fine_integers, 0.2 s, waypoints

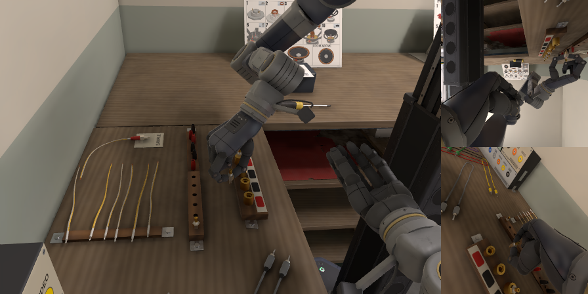R 359 29 62, 7 4 -100, 89 45 8, 1, tips 18 34 106, 19 57 108, 7 43 66, -10 41 58, -21 40 53. L 210 149 194, 34 -82 46, 48 57 66, 0, tips 15 -42 124, 22 -51 126, 4 -50 125, -12 -51 122, -27 -53 109. Base. Camera 466 542 493, -14 -82 -56, -99 15 3
35940,2870,6193,16147,26405,1085,85,1757,3428,10586,1867,5676,10782,663,4350,6599,-972,4123,5824,-2109,3966,5277,20982,14863,19353,9283,5781,-3014,0,1475,-4176,12368,2156,-5120,12585,447,-4970,12466,-1226,-5107,12174,-2742,-5286,10937,0,0,0

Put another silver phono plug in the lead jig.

32741,861,5687,16150,26419,973,0,1822,3882,10341,1963,5148,10501,663,4351,6397,-979,4156,5711,-2080,4001,5215,21009,14846,19324,9283,5788,-3013,0,1556,-4452,12279,2067,-4775,12466,453,-4922,12438,-1227,-5129,12173,-2710,-5298,10930,8,1,0
